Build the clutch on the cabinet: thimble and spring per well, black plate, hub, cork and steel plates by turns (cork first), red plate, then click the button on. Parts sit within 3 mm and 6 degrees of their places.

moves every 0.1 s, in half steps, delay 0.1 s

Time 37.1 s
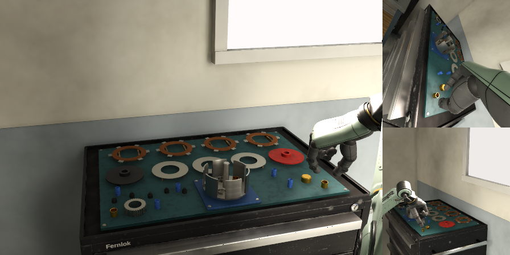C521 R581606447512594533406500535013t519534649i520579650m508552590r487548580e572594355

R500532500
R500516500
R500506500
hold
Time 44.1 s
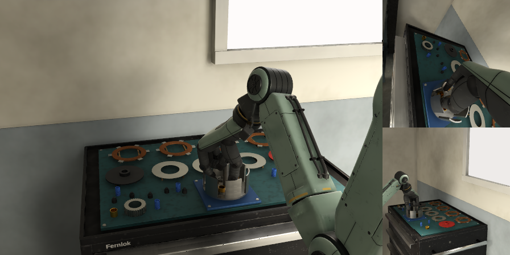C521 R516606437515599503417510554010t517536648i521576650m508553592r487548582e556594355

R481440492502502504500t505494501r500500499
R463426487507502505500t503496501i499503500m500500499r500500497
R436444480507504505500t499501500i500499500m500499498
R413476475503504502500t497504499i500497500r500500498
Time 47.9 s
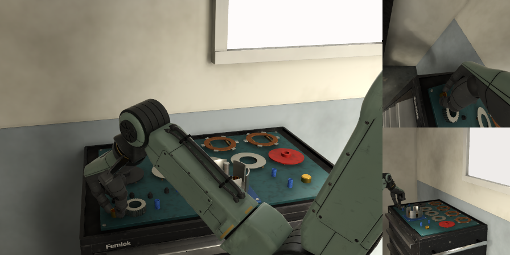C521 R456613419509599512420500559004t519539649i521570651m508552590r487548580e539593351

Rm500500496r500500496
Rt501507499
Rm500500496r500500496
Rm500500496
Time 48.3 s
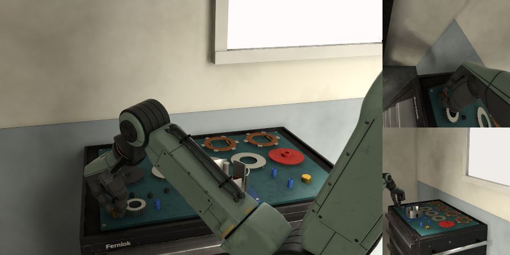C521 R456613419509599512420500559003t519539648i522569650m508553586r487548577e539593351

Rt501505499m500500496r500500497
R500494500m500500496r500501497
R500482500
R508466503500498500500
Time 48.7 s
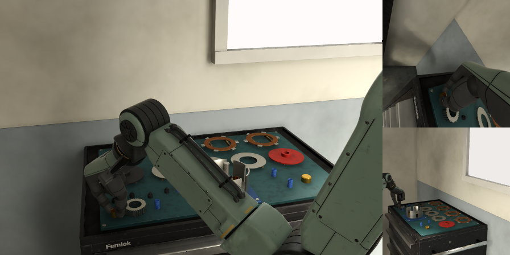C521 R456613419509599512420500559003t520539649i522569650m508553582r487549573e539593351

R520456509500494500500
R544456520502486501500
R573466535502478501500
R591474545501474503500
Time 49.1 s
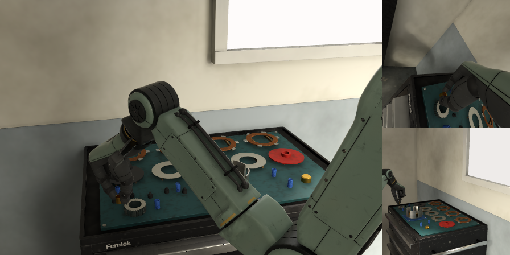C521 R460604421508599514416499555003t520539649i522569650m508553580r487549571e539592353

R594476547501472503500
R594476547503472502500
R592476546503472502500
R592476546502472501500
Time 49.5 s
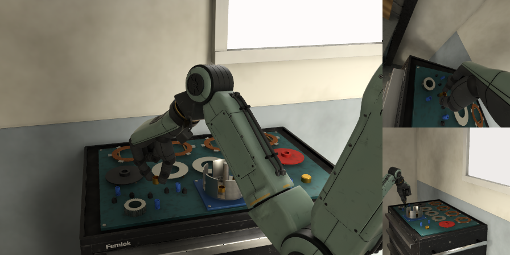C521 R480598431502599517407496536003t520539649i522569650m508553580r487549571e547593357

R594476547502472501500
R594478547502472501500
R593476549502472501500
R584484543500474500500
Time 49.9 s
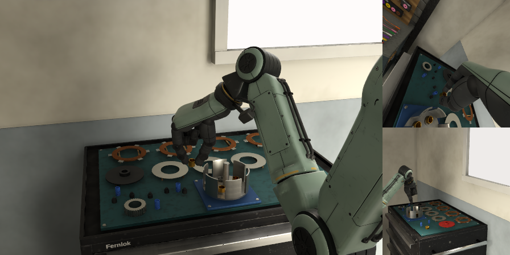C521 R501593441496598519401493515003t520539649i522569650m508553580r487549571e553591366

R572496537499476497500
R548508525498482496500
R523518513495490497500
R505518503496496495500
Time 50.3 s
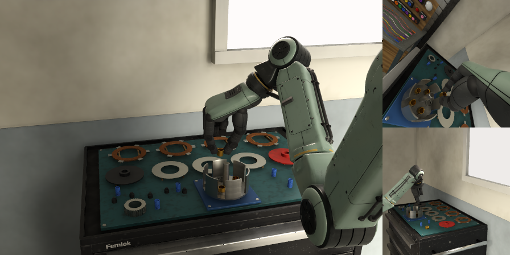C521 R516592449492598518400493497003t520539649i522569650m508553580r487549571e558588376

R499510502
hold
R500502500
hold
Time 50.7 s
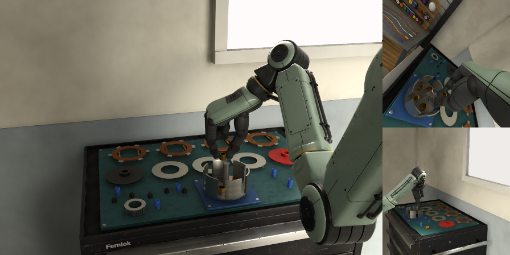C521 R517594450494599516400495495003t520539649i522569650m508553580r487549571e558587377

hold
hold
hold
R500512500498498499500
R499528502497498498500
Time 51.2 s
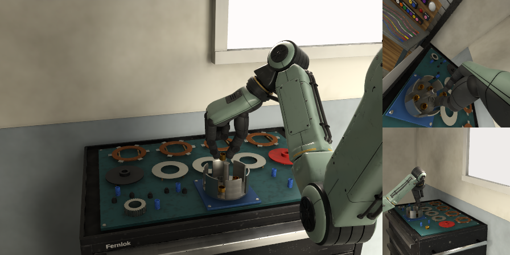C521 R517595450494599516400495495003t520539649i522569650m508553580r487549571e558587377

R497544501
R497552501
R500544500
R501528498500498500500
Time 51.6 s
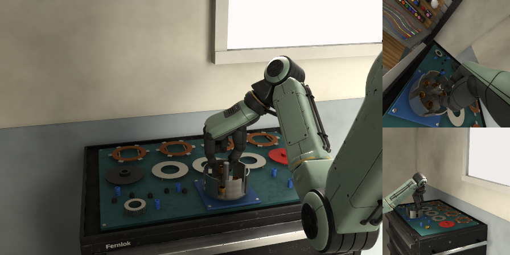C521 R517605450495599514400496494003t520539649i522569650m508553580r487549571e558589374

R501518498
R500514500500500500500t500504499i501496499
R500508500t500501500i500499500
Rt500499500i500501500
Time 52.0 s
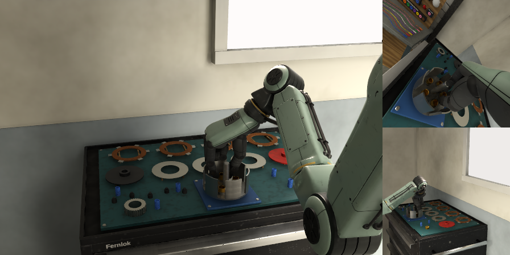C521 R517608450495599514400496493003t520539649i522570651m508553580r487549571e558589372

hold
Rt500499500i500501500
Rt500499500
Rt500497500i499503500
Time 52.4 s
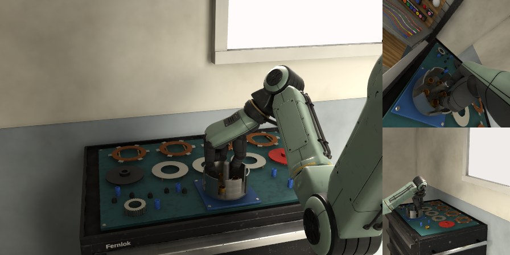C521 R517609450495599514400496493006t520537649i522571651m508553580r487549571e558589372

Rt500496500i499506500m500500503r500499502
Rt500497500m500501504r500499505
Rt500500499i499505500m500501505r500499506
Rt500502500i499505500m500501504r500500505
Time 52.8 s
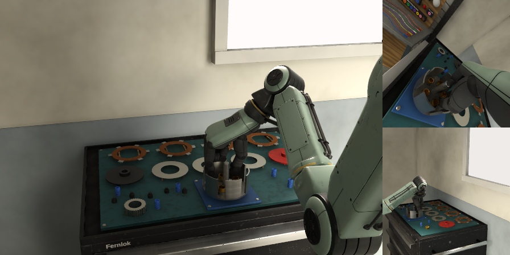C521 R517609450495599514400496493011t519534649i521574650m508553583r487548575e558589372

Rr500500503
Ri499505500m500500502r500500502
Rm500500502
Ri499506501r500500501
Ri499507501m500499502
Ri499507501
R496496502i499507501
R496482502i499508501
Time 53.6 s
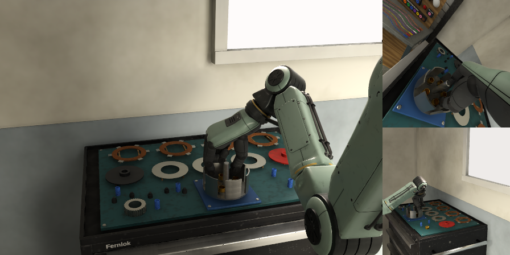C521 R517609450495599514400495493009t519536649i521574649m508553589r487548580e558589372

R499462502502504501500
R514442507502510501500
R535434516503516499500i498506501
R564458524501522498500i500498500
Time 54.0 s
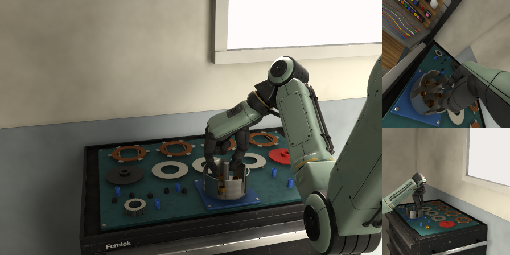C521 R519601450494599515400495497012t519536649i520581650m508553589r487548580e558589374

R583490530498528496500i500495500
R592512532496530495500
R590520532498530496500
R583520530498528496500
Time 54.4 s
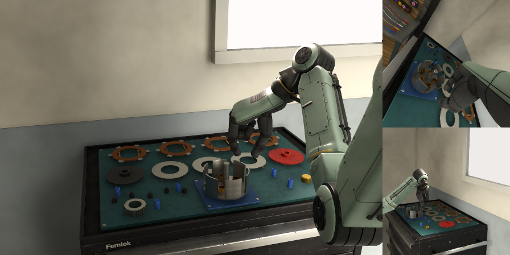C521 R535597456499599515401497516011t520536649i520578650m508553589r487548580e563588376

R571518527498524496500
R550512519499516494500
R528506512501510496500
R511502505
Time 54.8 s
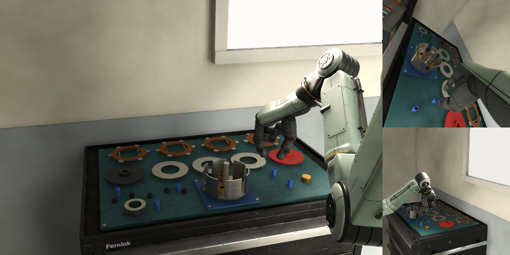C521 R551601462504599513406499533010t519536649i520577650m508553589r487548580e568587376

R504502501
hold
R500500500500500500500
R500500500
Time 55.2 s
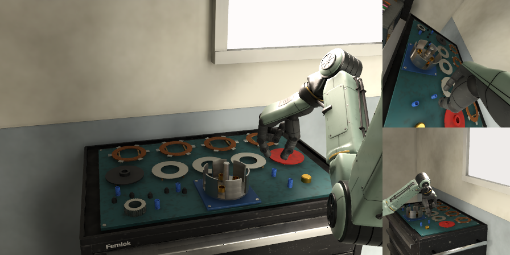C521 R553601463505599513406500535010t519536649i520577650m508553589r487548580e568587376

hold
hold
R498514496
R499530494
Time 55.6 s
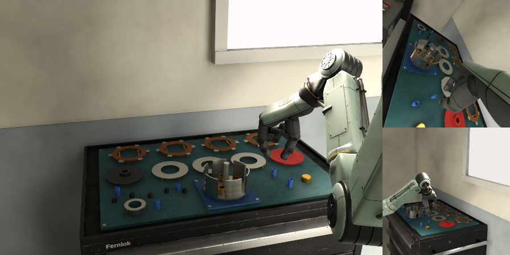C521 R553601463505599514406500535010t519536649i520577650m508553589r487548580e568587376

R499540494
R498540496
R498530499
R500518500
